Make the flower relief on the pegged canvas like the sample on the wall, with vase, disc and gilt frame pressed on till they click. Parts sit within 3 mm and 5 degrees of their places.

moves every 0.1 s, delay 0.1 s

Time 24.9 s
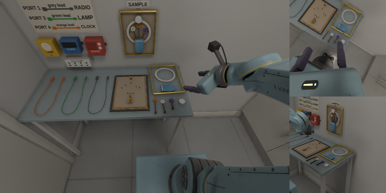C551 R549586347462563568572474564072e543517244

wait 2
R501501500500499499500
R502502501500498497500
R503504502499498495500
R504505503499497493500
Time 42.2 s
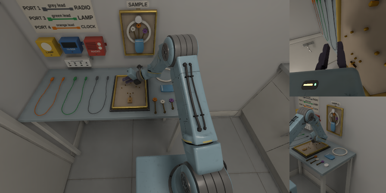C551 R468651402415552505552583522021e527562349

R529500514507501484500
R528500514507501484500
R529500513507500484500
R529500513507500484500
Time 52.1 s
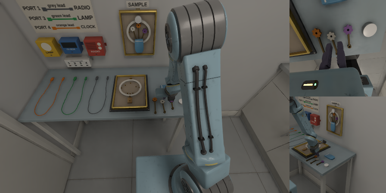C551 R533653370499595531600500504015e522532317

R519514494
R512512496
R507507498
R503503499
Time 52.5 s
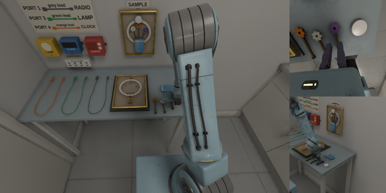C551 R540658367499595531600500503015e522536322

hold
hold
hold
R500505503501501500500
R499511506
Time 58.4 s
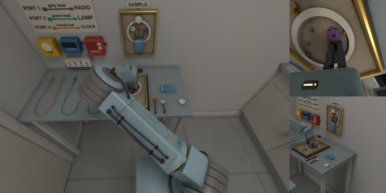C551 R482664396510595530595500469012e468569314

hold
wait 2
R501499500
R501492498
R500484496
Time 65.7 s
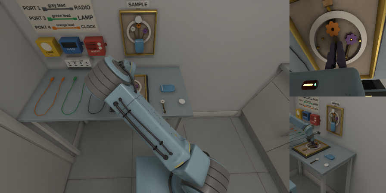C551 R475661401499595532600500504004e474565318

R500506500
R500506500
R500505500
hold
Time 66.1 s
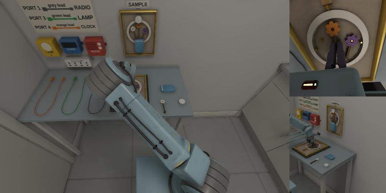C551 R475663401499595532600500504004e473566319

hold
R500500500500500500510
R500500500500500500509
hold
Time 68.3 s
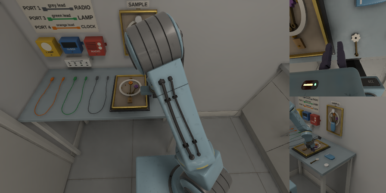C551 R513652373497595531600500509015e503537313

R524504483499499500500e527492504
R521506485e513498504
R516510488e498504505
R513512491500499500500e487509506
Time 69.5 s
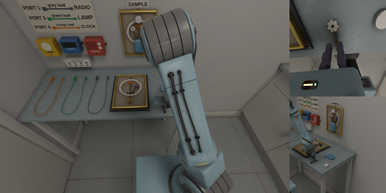C551 R527659363496595531599500510015e510537318

R499516507
R500517506
R499512504
R500505501
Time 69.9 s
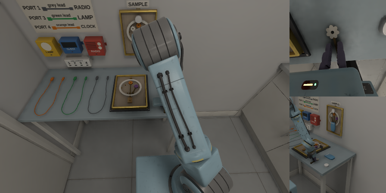C551 R527666366497595530599500510015e505543323

hold
R500500500
hold
R500500500500500500485
hold
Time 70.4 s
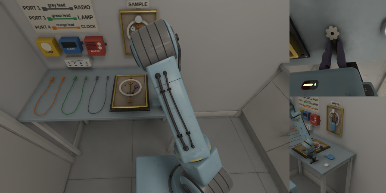C551 R527666366497595530599500510015e504544325

hold
hold
hold
hold
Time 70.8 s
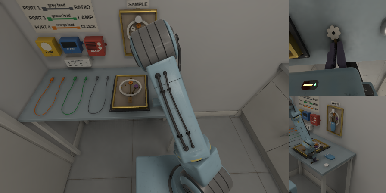C551 R527666366497595530599500511005e504544325

hold
hold
R500492500
R500484500
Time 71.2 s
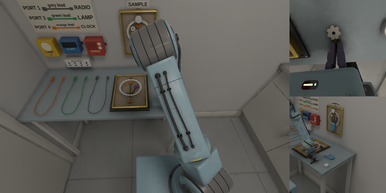C551 R527666366497595530599500511004e504544324

R497480501
R493481503
R492481504500499500500e530481489
R489483507e525485491
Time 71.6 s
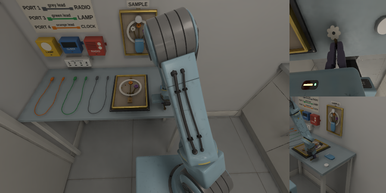C551 R525657367497595531599499511004e512537319

R482490511500498500500e499496494
R476495514e478505495
R474495515500498500500e469508494
R467496518500497500500
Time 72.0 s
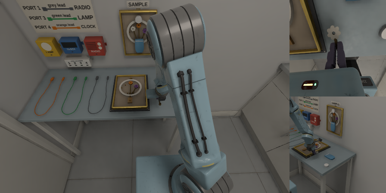C551 R517653372496595531599499513004e513534316

R457498523500496500500
R453500526501496500500
R453500527501496500500
R453500526500495500500
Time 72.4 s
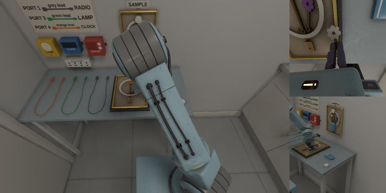C551 R499653382495595530598499519004e496541314

R452500526500495500500
R452501527501496500500
R453503526501496500500
R462508521500496501500
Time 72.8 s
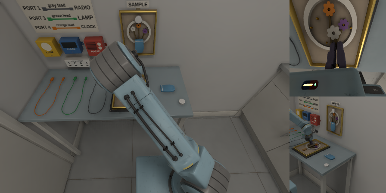C551 R478653393493595530597499526004e482552314

R474514514
R488515507501499500500
R496513502
R500507500
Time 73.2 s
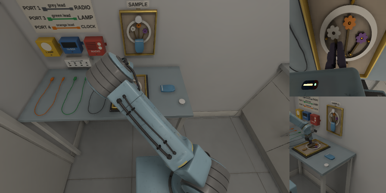C551 R468659398492595530596499529004e476561317

hold
hold
hold
R500501501499500501500
R500502501
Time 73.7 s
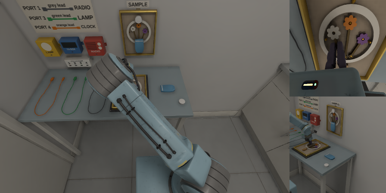C551 R468660398492595530596499529004e476562318

R500504501
R499505500
R500506500
R500506500
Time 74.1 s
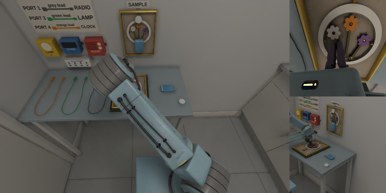C551 R468662399491595530596500529004e476563319

R500505500
R500503500
hold
hold
R500501500500500500510
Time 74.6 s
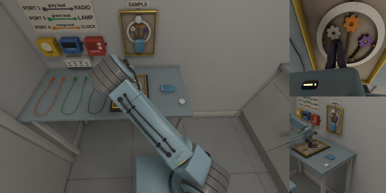C551 R468663399491595530596500529004e476564320

R500501500500500500509
hold
hold
R500499500
R501499500
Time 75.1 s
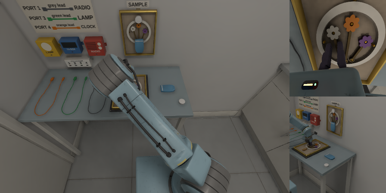C551 R468664399491595529596500529015e476564320

R501495500
R501486498
R507479496499497500540
R520477496498489499540
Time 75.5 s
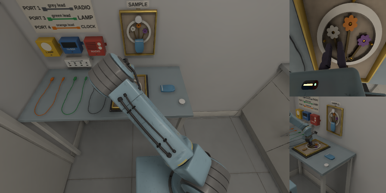C551 R468661398491595530596500529015e477562319

R534480501497482499540
R544488505497475499539
R550496508497471500500
R552499509497470501500
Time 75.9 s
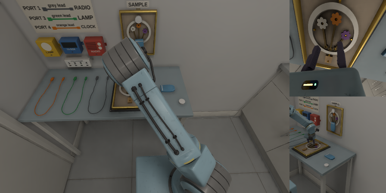C551 R481653398486596524585500552055e490553323

R552500509498470501500
R551500509500470502500
R552501509500469503500
R551501509501470504500
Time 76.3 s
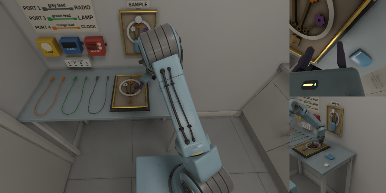C551 R504652402476596513553502585066e511550335

R550502509501471504500
R552503509502471505500
R548507508502476505500
R538512506502485503500
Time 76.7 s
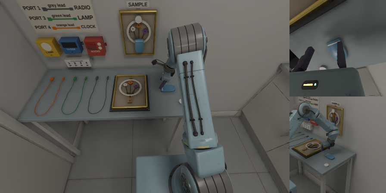C551 R527653407466594502510502599066e531554344

R525514504501492502500
R515512502
R509508501
hold
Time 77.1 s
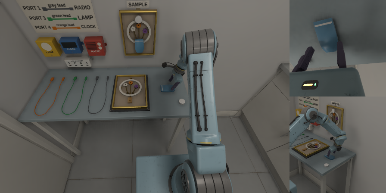C551 R539658409463593497494500600066e541560349

R500501500
hold
hold
R497505500
R494510500500500499500
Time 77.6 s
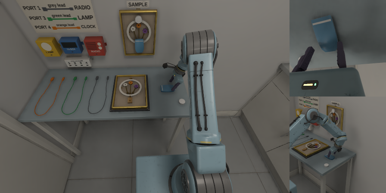C551 R540659409463593498495500600066e541560349

R493515500
R494517500
R496512500
R498505500
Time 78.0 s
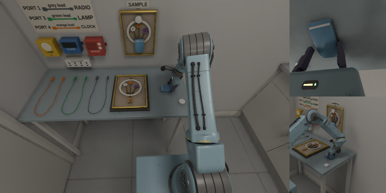C551 R538665409463593498495500600066e540563351

hold
hold
R500500500500500500460
R500500500500500500460
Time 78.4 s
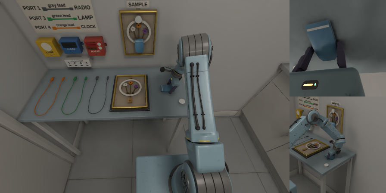C551 R537666409463593498495500600066e539564352

R500500500500500500460
R500500500500500500490
R500500500500500500490
R500500500500500500490
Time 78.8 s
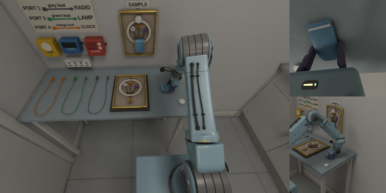C551 R537666409463593498495500600057e540564352

hold
hold
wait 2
R500492500
R500484500500501500500
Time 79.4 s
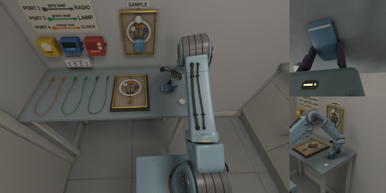C551 R537666409463593498495500600057e540564352

R497475497500503499500
R491470494499507498500
R478475488498517497500
R468485483498526495500
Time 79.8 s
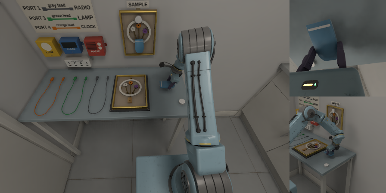C551 R534655407465594500504501600057e537557347

R463493479498530494500
R463496478499531495500
R463498479500531496500
R463499479500531497500
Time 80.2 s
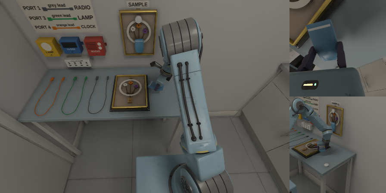C551 R518652398475596512548502588057e522547336

R463499479501531498500
R463499479502531499500
R462499479503531500500
R462500479504531501500
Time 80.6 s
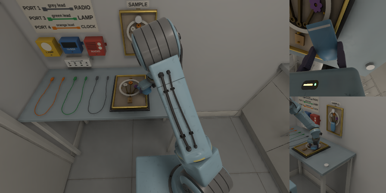C551 R502652388486596523583499556057e505543324

R462501479505531502500
R465502480505529503500
R471507484505523502500
R480511489504516502500
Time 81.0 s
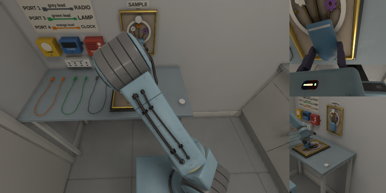C551 R486653379495594534599500515057e488544309

R490512494502509501500
R497510498
R499506500
hold
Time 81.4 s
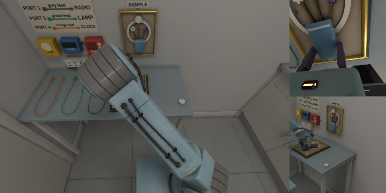C551 R482658377499593536600500503057e480548305

hold
R500502500
R500504499500500501500
R500505499
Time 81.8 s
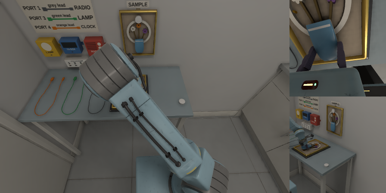C551 R482658377498593536600500503057e480548306

R500506500
R500508500
R500508500
R500508500
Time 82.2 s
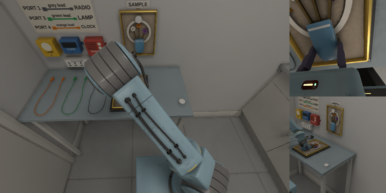C551 R482661377498593536600501503057e482549309

R500510500
R500511500
R500511500
R500509500
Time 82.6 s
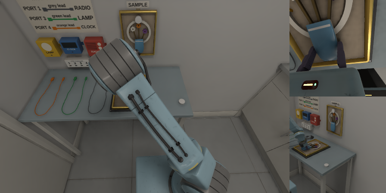C551 R482662377497593537600502503057e483548311

R500505500
R500502500
R501499500
R501498500
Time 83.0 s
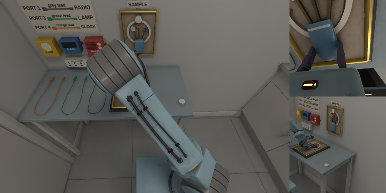C551 R482661377497593537600502503057e483548310

hold
hold
hold
R500499500500500499510
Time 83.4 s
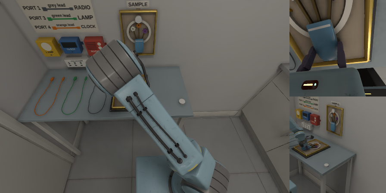C551 R482661377497593536600502503057e483548309

hold
hold
R500501499
hold
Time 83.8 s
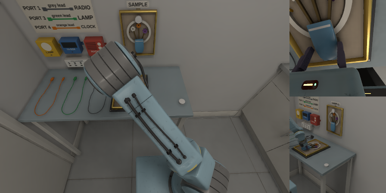C551 R482661377498593536600501503067e482549309

R501500500
R501494499
R501486497
R508481494500500500480
R522482494
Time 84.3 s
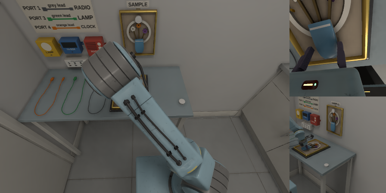C551 R482658376498593536600501504067e481548306

R536487495
R545494496499500500500
R547498497
R548500497499500500500
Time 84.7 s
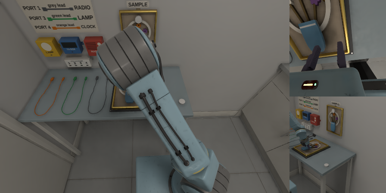C551 R496652374498593536600501504047e493539308

R548500497499500500500e545488517
R547501497498500500500e535493512
R546501497e530496510
R547500498e528497509
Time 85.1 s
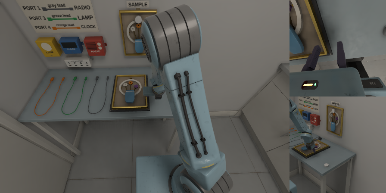C551 R517652373498594534600501504047e513534315

R548501497
R548501497499500499500
R549502497
R547504497499500500500
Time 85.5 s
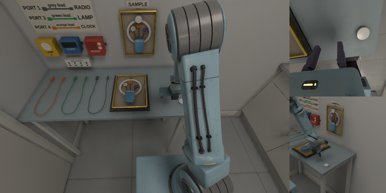C551 R538652372498594534600500503047e524533319

R543508498499500500500
R533513498
R523514499
R513511499
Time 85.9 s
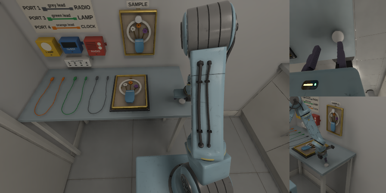C551 R556655371498594533600500504047e532536325

R507507499
hold
hold
hold
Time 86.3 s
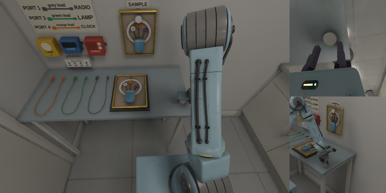C551 R560659371498594533600500504047e533538329

R499504504
R498510507499499499500
R498515507
R499516506
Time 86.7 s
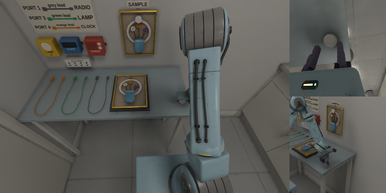C551 R560661373499595532600500504047e533540331

R500512504
R500505501
R500501500
hold
